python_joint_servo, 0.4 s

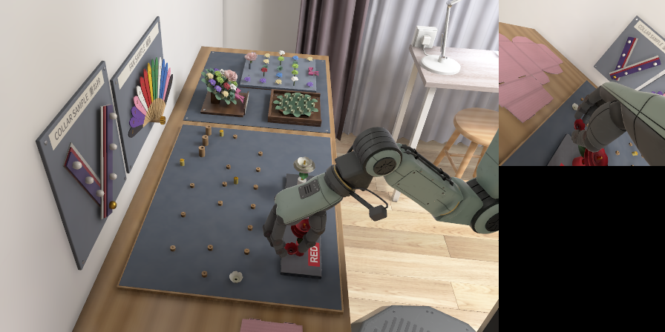R joints -42 -3 131 -5 -89 6, 407 295 119, 4 3 -100, 83 56 4, 22, tips 19 35 149, 31 76 150, 8 77 150, -13 51 69. Torso joints 637. Base. Camera 204 868 809, 37 -68 -63, -86 -50 4
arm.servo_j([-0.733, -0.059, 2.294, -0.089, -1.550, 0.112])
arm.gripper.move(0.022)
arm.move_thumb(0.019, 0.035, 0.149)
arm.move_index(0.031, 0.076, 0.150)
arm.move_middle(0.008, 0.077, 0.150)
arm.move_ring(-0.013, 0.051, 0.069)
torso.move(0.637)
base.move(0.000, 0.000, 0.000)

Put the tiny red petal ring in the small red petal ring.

arm.servo_j([-0.577, -0.037, 2.463, -0.003, -1.742, 0.008])
arm.gripper.move(0.008)
arm.move_thumb(0.020, 0.041, 0.147)
arm.move_index(0.030, 0.073, 0.149)
arm.move_middle(0.008, 0.073, 0.149)
arm.move_ring(-0.013, 0.050, 0.070)
